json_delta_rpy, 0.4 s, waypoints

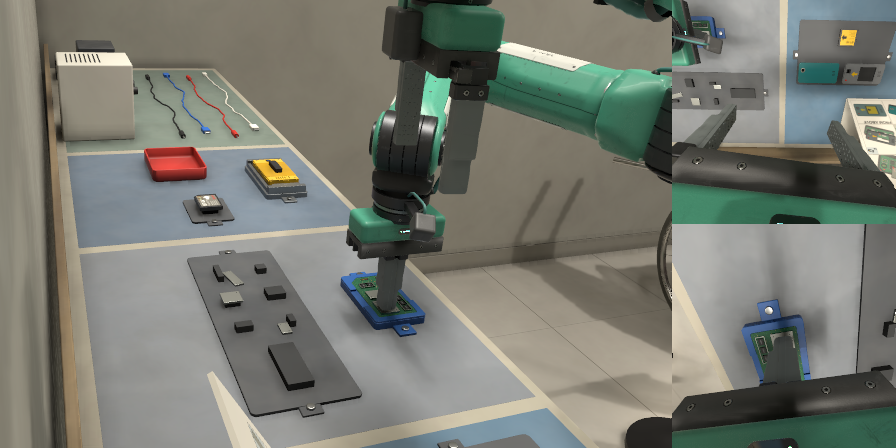R 438 -282 27, 1 -1 -100, 99 15 0, 0. L 496 -60 298, 0 0 -100, 0 100 0, 110. Camera 701 462 469, -22 -89 -40, -97 21 8

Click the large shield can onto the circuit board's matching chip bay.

{"right": {"position": {"x": 0.7, "y": -0.7, "z": 0.0}, "rotation": {"roll": 0.1, "pitch": 0.3, "yaw": -0.2}}, "left": {"position": {"x": 1.7, "y": -0.6, "z": -0.6}, "rotation": {"roll": 0.1, "pitch": 0.1, "yaw": 0.0}}}
